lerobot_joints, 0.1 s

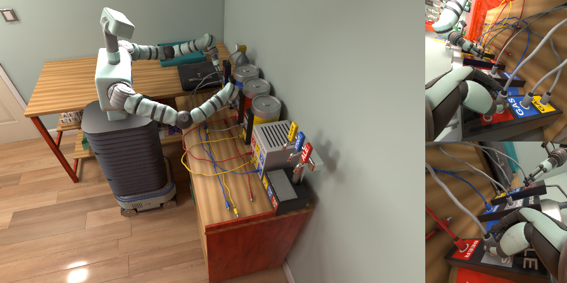R joints 67 37 -32 64 107 -84 -46, 651 -150 147, 34 -1 -94, 3 100 0, 12, tips 13 25 105, 19 50 107, 4 49 104. L joints 68 35 -23 66 108 -96 -47, 647 151 191, 40 -3 -92, 9 100 1, 12, tips 15 -26 105, 20 -51 106, 5 -50 105. Torso joints 236. Base. Camera 265 -1318 1114, 15 67 -72, 97 -22 -1
{"right_j1.pos": 67.1, "right_j2.pos": 37.0, "right_j3.pos": -32.4, "right_j4.pos": 63.6, "right_j5.pos": 106.8, "right_j6.pos": -84.5, "right_j7.pos": -45.9, "right_grip.pos": 14, "right_thumb_x.pos": 12.7, "right_thumb_y.pos": 25.5, "right_thumb_z.pos": 104.6, "right_index_x.pos": 19.4, "right_index_y.pos": 50.4, "right_index_z.pos": 106.7, "right_middle_x.pos": 4.3, "right_middle_y.pos": 49.1, "right_middle_z.pos": 104.1, "left_j1.pos": 67.5, "left_j2.pos": 35.2, "left_j3.pos": -22.7, "left_j4.pos": 66.0, "left_j5.pos": 107.7, "left_j6.pos": -96.0, "left_j7.pos": -46.6, "left_grip.pos": 15, "left_thumb_x.pos": 15.1, "left_thumb_y.pos": -25.9, "left_thumb_z.pos": 104.6, "left_index_x.pos": 20.1, "left_index_y.pos": -51.4, "left_index_z.pos": 106.1, "left_middle_x.pos": 5.4, "left_middle_y.pos": -50.0, "left_middle_z.pos": 105.3, "t1.pos": 236.0, "forward.pos": 0.0, "left.pos": 0.0, "turn_left.pos": 0.0}

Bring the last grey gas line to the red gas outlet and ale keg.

{"right_j1.pos": 66.5, "right_j2.pos": 37.6, "right_j3.pos": -32.5, "right_j4.pos": 65.1, "right_j5.pos": 107.6, "right_j6.pos": -85.7, "right_j7.pos": -46.7, "right_grip.pos": 17, "right_thumb_x.pos": 12.7, "right_thumb_y.pos": 24.6, "right_thumb_z.pos": 104.6, "right_index_x.pos": 18.4, "right_index_y.pos": 51.9, "right_index_z.pos": 106.6, "right_middle_x.pos": 4.3, "right_middle_y.pos": 51.6, "right_middle_z.pos": 104.0, "left_j1.pos": 67.1, "left_j2.pos": 35.7, "left_j3.pos": -22.9, "left_j4.pos": 67.1, "left_j5.pos": 109.0, "left_j6.pos": -97.3, "left_j7.pos": -46.4, "left_grip.pos": 18, "left_thumb_x.pos": 15.0, "left_thumb_y.pos": -25.0, "left_thumb_z.pos": 104.6, "left_index_x.pos": 20.2, "left_index_y.pos": -52.8, "left_index_z.pos": 106.1, "left_middle_x.pos": 5.4, "left_middle_y.pos": -52.1, "left_middle_z.pos": 105.3, "t1.pos": 236.0, "forward.pos": -0.1, "left.pos": -0.1, "turn_left.pos": 0.0}
